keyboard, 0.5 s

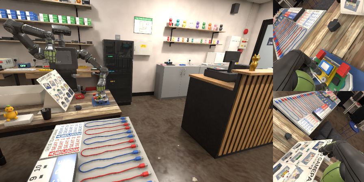R -710 137 1131, 0 100 0, 41 0 -91, 96, tips 15 -12 123, 21 106 124, 4 106 125, -13 107 122, -28 104 102. L -331 426 1149, 1 100 1, 5 -1 100, 9, tips 15 -29 125, 15 -64 126, 6 -44 74, -10 -40 66, -22 -39 59. Base. Camera 1244, 1 32 95, 100 -4 0

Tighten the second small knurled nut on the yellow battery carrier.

L> f13
